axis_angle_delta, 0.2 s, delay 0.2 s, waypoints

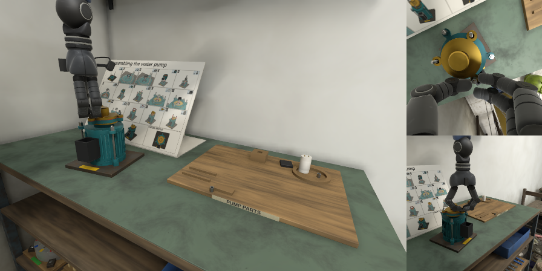R 624 -56 163, 0 0 -100, -66 -76 0, 6, tips 0 -16 158, 15 16 160, -15 9 157. Base. Camera 141 -498 303, 93 20 -30, 22 -97 4

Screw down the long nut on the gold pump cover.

position: -0.3 -0.5 -0.1; rotation: 0.00 0.00 1.00 43.8; gripper: 0.7; thumb: 0.0 0.0 0.0; index: 0.0 -0.1 0.1; middle: 0.0 0.4 0.2
base: 0.0 0.0 0.0
